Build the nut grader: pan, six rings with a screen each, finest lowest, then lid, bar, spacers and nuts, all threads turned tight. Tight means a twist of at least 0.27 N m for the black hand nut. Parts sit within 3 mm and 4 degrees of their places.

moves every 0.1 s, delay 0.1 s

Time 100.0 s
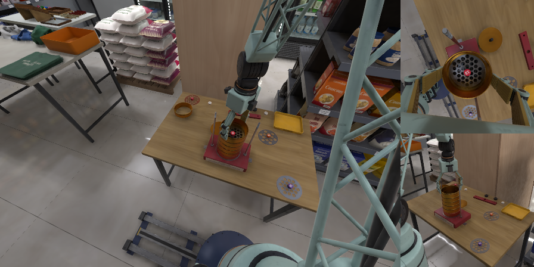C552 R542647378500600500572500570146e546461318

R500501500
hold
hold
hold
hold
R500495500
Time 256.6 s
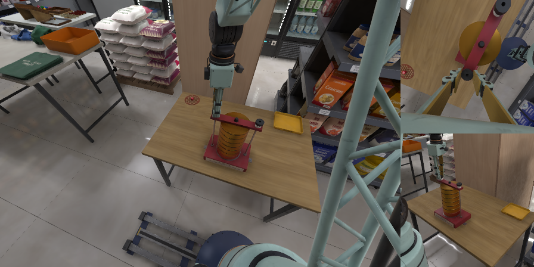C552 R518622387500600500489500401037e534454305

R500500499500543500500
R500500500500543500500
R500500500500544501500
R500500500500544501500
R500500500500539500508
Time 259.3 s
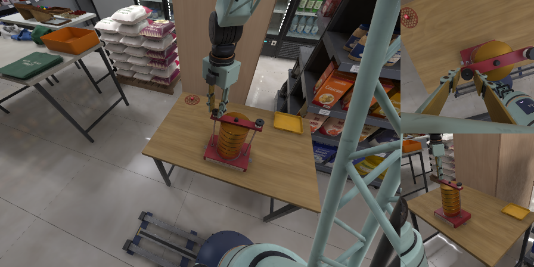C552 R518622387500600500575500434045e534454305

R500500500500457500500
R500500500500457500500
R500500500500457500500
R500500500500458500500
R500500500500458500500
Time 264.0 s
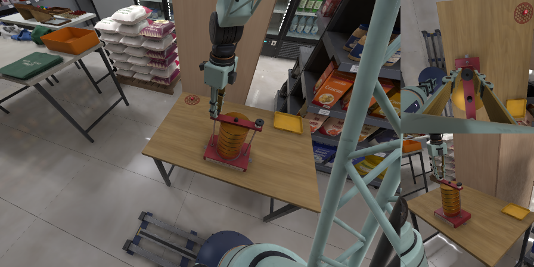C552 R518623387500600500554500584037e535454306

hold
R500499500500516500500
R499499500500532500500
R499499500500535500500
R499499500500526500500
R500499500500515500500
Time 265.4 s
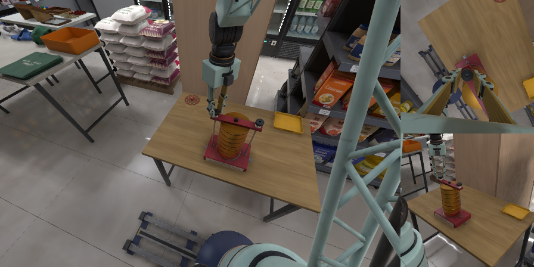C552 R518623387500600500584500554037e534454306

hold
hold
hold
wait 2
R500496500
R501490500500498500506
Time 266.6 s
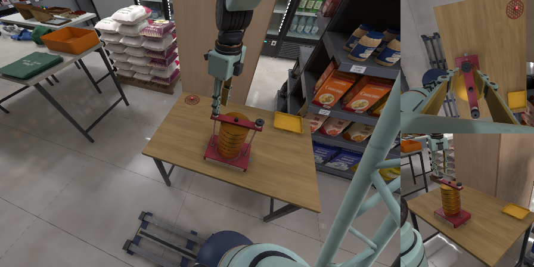C552 R523611385500600501556499583054e538450298

R539485486499465499500
R541491487499465499500
R543496486499465499500
R543501486500465498500
R542504486500466498500
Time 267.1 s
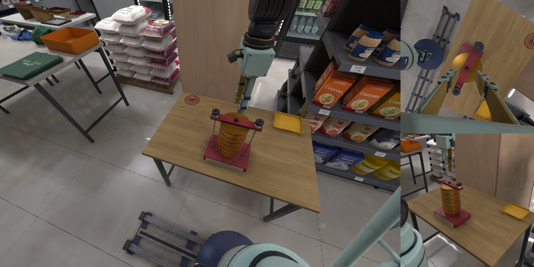C552 R544606378499600501496499600054e547445288

R541507486499466498500
R537510488499465498500
R532512489500464498500
R526514490500463498500
R520516493500461498500
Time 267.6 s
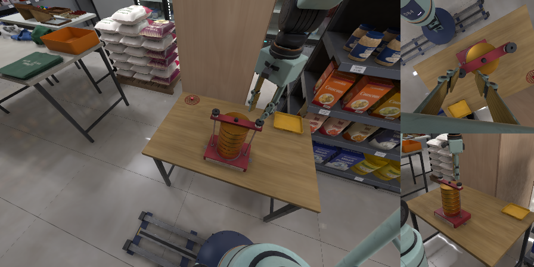C552 R562610371499600501438498578054e555444285

R512514496500467498500
R505510498500477498500
R502505500500488498500
hold
hold
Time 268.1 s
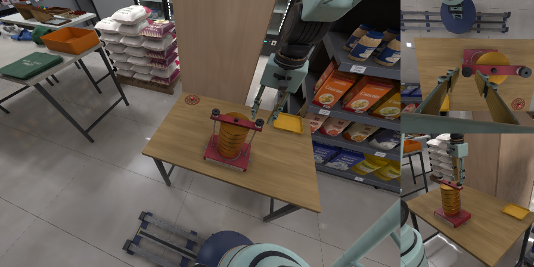C552 R567615370500600500410500545053e557445288

R499504499500499500500
R499508499500498500500
R500512499499498500500
R500512499500498500500
R500511500
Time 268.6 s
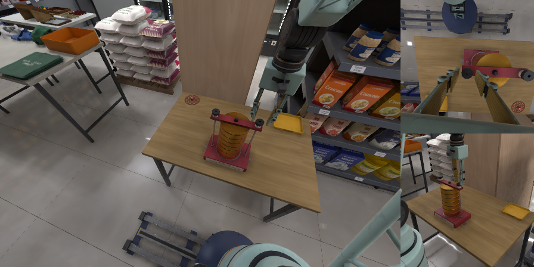C552 R567619369500600500409500542054e558446290

R500507500
R500503500
hold
R500500500
R500500501500500500480
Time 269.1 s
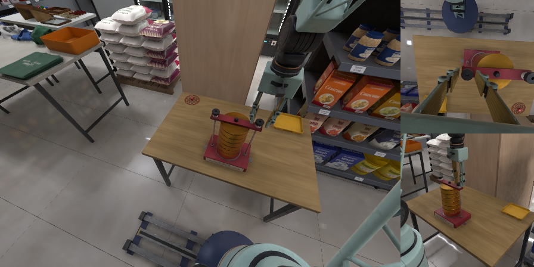C552 R567621369500600500409500542053e558447293

hold
R500500500
hold
hold
hold
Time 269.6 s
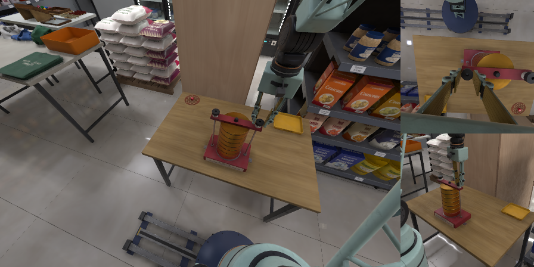C552 R567621369500600500409500542037e558447293

hold
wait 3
R500500500500517500500
R500500500500534500500
R500500500500542500500
R500500500500543500500
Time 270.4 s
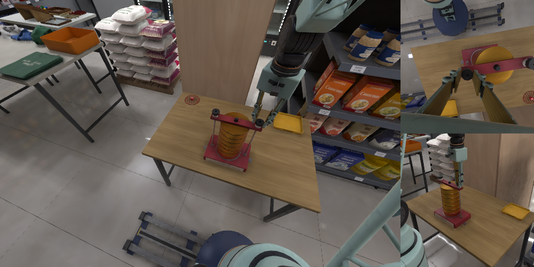C552 R567621369500600500425500567037e558447293

R500500500500543500500
R500500500500537500500
R500500500500526500500
R500500500500518500500
R500500500500515500500
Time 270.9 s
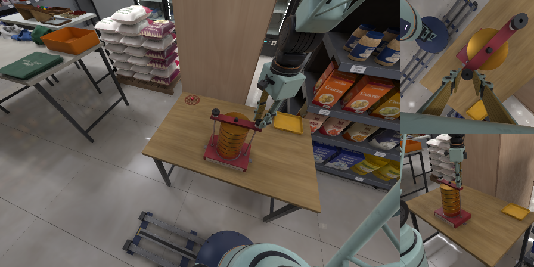C552 R567621369500600500475500597037e558447293

R500500500500516500500
R501500500500516500500
R501500500500516500500
R500500500500516500500
R500500500500516500500
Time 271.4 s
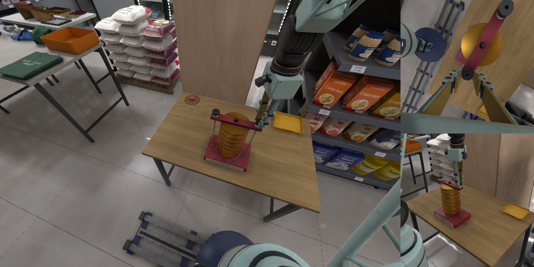C552 R567622369500600500503500600037e558447293

R500500500500515500500
R501500500500516500500
R501500500500516500500
R500500500500516500500
R500500500500516500500
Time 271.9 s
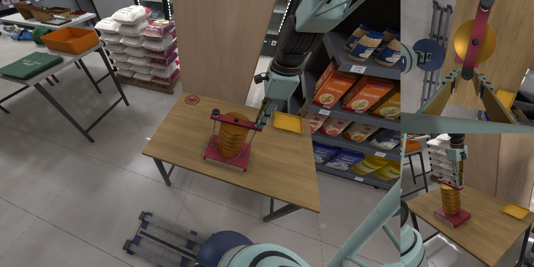C552 R567622369500600500525500597037e558447293

R500500500500516500500
R500500500500516500500
R500500500500521500500
R500500500500532500500
R501500500500541500500
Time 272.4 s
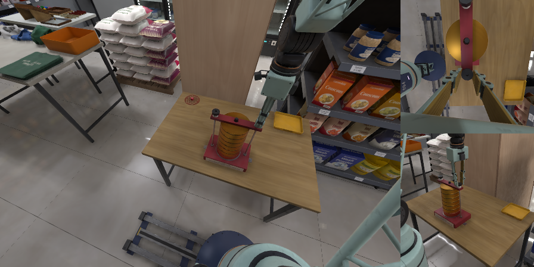C552 R567622369500600500559500581037e558447293

R500500500500537500500
R500500500500526500500
R500500500500518500500
R500500500500516500500
R500500500500517500500
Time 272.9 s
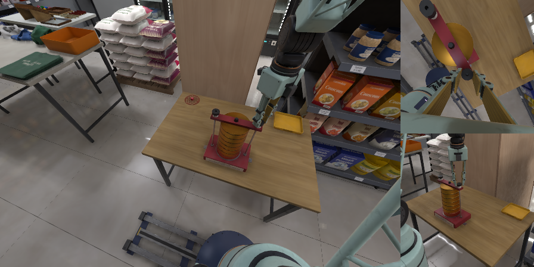C552 R567622369500600500586500551037e558447293

R500500500500517500500
R500500499500517500500
R500500499500517500500
R500500499500517500500
R500500500500517500500
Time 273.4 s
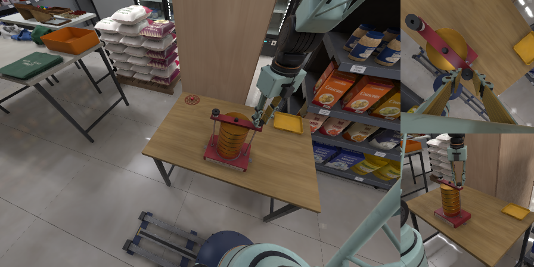C552 R567622369500600500597500525037e558447293

R500500500500517500500
R500500500500517500500
R500500499500517500500
R500500500500498500500
hold
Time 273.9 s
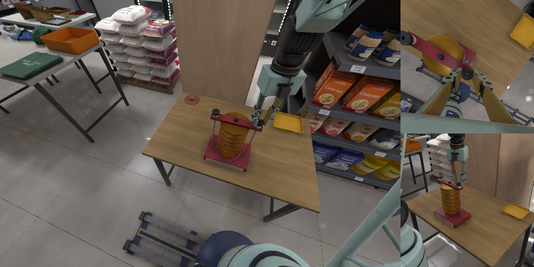C552 R567622369500600500600500508037e558447293

hold
hold
hold
R500500500500515500500
R500500499500531500500
R500500500500534500500
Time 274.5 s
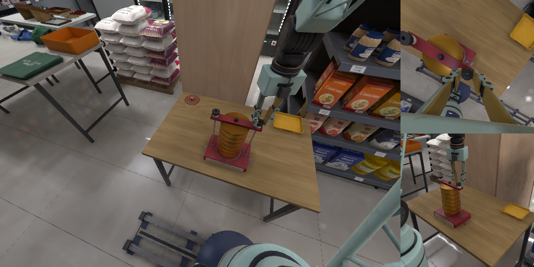C552 R567622369500600500600500500038e558447293

R500500500500526500500
R500500501500515501500
R500500500500507500494
R500500500500503500500
hold
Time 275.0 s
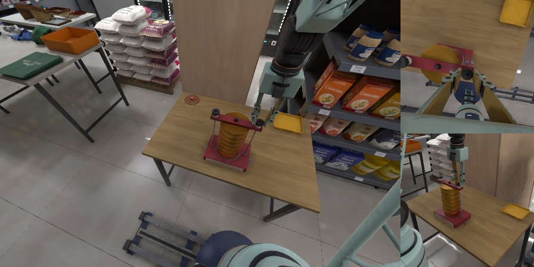C552 R567622369500600500596500471038e558447293

hold
hold
R500500500500502500510
R500500500500502500509
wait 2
R500497500500500500540
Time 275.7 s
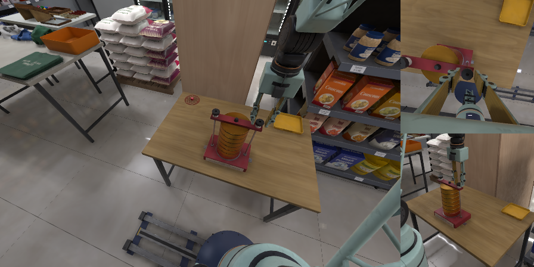C552 R567622369500600500595500469047e558447293

R500491500500500500540
R500481500500500500540
R500470499500500500539
R500460500
R500454500
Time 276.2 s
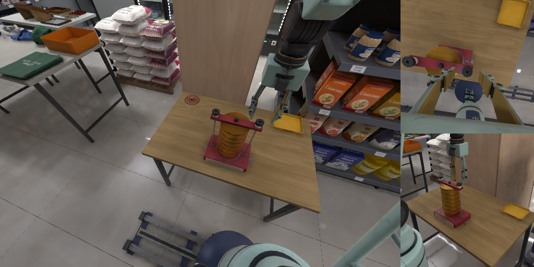C552 R567610369500600501595500470091e557444284

R500456501
R500463500
R500472500
R500482500
R500491500
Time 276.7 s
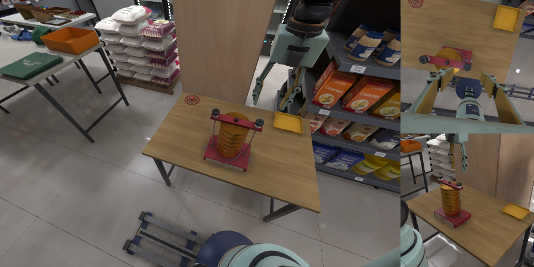C552 R567592369500600501595500470090e556440273

hold
hold
hold
hold
hold
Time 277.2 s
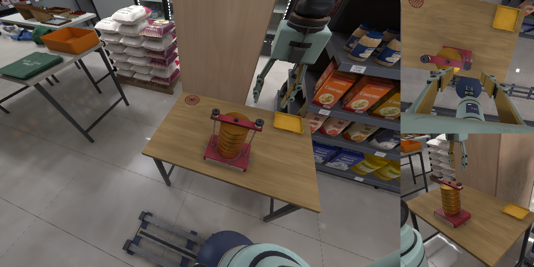C552 R567592369500600500595500470090e556440273

hold
hold
hold
hold
hold
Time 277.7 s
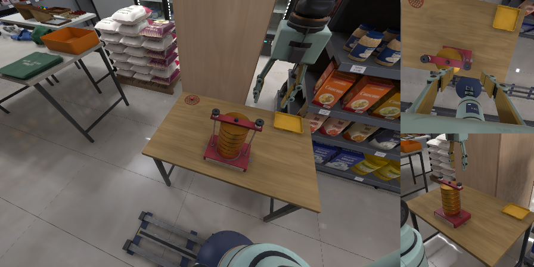C552 R567592369500600500595500470090e556440273

done
